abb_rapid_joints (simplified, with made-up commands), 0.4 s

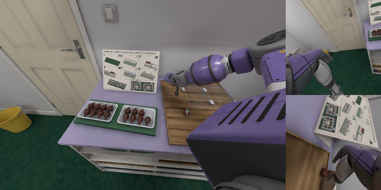R joints -31 109 20 94 9 -37 55, 536 -564 865, 18 -73 -66, 97 25 0, 26, tips 15 19 125, 15 75 126, 6 43 74, -10 40 66. L joints 31 67 54 115 79 -112 7, 349 471 1112, 0 0 -100, -100 0 0, 96, tips 15 12 123, 21 -106 124, 4 -106 125, -13 -107 122. Torso joints 398. Base. Head -34 42. Camera 166 -47 1284, 61 -42 -68, -56 -83 0
T_ROB_R: MoveAbsJ [-31.1,109.1,20.1,94.4,9.0,-36.5,55.4], v10, fine, tool0;
T_ROB_R: g_MoveTo 25.7;
T_ROB_R: Set_thumb [14.7,18.5,124.5];
T_ROB_R: Set_index [15.0,75.1,125.7];
T_ROB_R: Set_middle [6.3,43.3,74.1];
T_ROB_R: Set_ring [-9.8,40.0,66.2];
T_ROB_L: MoveAbsJ [30.8,66.9,54.1,115.4,79.2,-112.4,6.8], v10, fine, tool0;
T_ROB_L: g_MoveTo 96.0;
T_ROB_L: Set_thumb [15.0,12.0,123.1];
T_ROB_L: Set_index [21.1,-105.7,124.2];
T_ROB_L: Set_middle [4.0,-106.2,125.3];
T_ROB_L: Set_ring [-12.5,-106.9,121.5];
Set_torso [398.4];
Set_base [0.0,0.0,0.0];
Set_head [-34.4,42.5];

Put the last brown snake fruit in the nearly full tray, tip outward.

T_ROB_R: MoveAbsJ [-33.8,109.3,21.7,91.3,3.9,-32.6,57.0], v40, fine, tool0;
T_ROB_R: g_MoveTo 25.6;
T_ROB_R: Set_thumb [14.9,18.1,124.5];
T_ROB_R: Set_index [14.9,75.4,125.6];
T_ROB_R: Set_middle [6.2,43.6,73.6];
Set_base [-0.1,-0.2,0.0];
Set_head [-34.3,42.5];
